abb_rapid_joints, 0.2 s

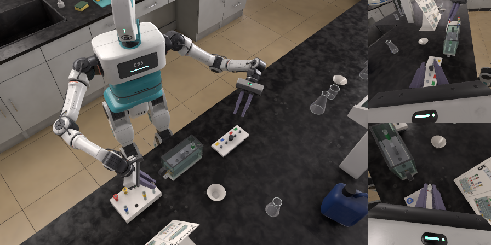R joints 73 37 -65 69 -88 74 -41, 627 -167 118, 21 49 -85, 92 -39 0, 14. L joints 20 47 18 93 -89 93 -49, 509 370 187, 48 -66 -57, -81 -59 0, 28. Torso joints 360. Base. Camera 1233 -341 1357, -54 30 -79, 47 88 1
T_ROB_R: MoveAbsJ [73.2,36.8,-64.5,68.6,-87.8,74.0,-40.7], vmax, fine, tool0;
T_ROB_R: g_MoveTo 14.4;
T_ROB_L: MoveAbsJ [19.9,47.4,18.1,92.6,-89.0,93.1,-49.2], vmax, fine, tool0;
T_ROB_L: g_MoveTo 28.4;
Set_torso [359.9];
Set_base [0.0,0.0,0.0];

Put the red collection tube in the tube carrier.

T_ROB_R: MoveAbsJ [77.4,36.6,-63.7,69.0,-86.8,78.2,-38.5], vmax, fine, tool0;
T_ROB_R: g_MoveTo 0.0;
